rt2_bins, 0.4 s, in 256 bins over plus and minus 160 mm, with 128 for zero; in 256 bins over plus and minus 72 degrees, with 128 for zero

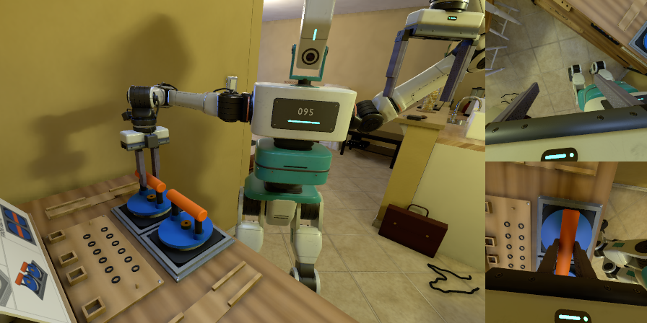R 218 -478 926, 0 0 -100, -76 66 0, 31. L 294 220 1249, 0 0 -100, 0 -100 0, 128. Base. Camera 866 -182 1272, -93 0 -37, -3 100 7

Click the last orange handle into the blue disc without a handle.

0 128 128 128 128 128 128 155 128 128 128 128 128 128 0 128 128 128
